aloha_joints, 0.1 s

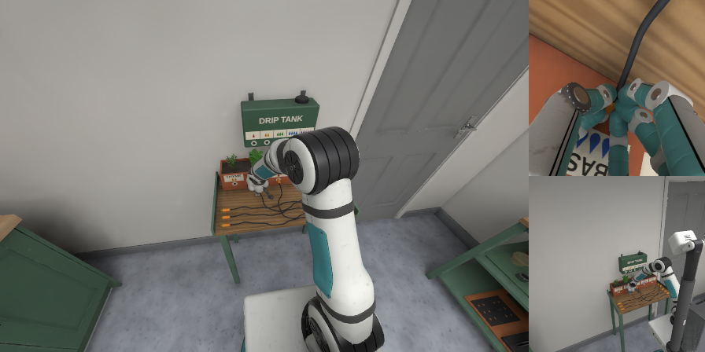R joints -15 27 112 -38 13 -19, 665 125 55, 53 -1 -85, 31 93 18, 5, tips 0 -14 149, 14 -3 147, 5 3 147, -5 11 145, -17 -7 143. Torso joints 580. Base. Camera 21 176 732, 72 -10 -68, -14 -99 0
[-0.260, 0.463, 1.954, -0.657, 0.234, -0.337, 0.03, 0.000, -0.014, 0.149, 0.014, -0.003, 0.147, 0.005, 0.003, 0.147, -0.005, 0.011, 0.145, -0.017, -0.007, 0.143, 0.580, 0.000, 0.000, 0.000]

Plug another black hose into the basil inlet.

[-0.254, 0.484, 1.913, -0.633, 0.226, -0.367, 0.00, 0.000, -0.003, 0.143, 0.004, -0.002, 0.142, -0.002, -0.003, 0.142, -0.004, 0.005, 0.143, -0.018, -0.006, 0.143, 0.580, 0.000, 0.000, 0.000]
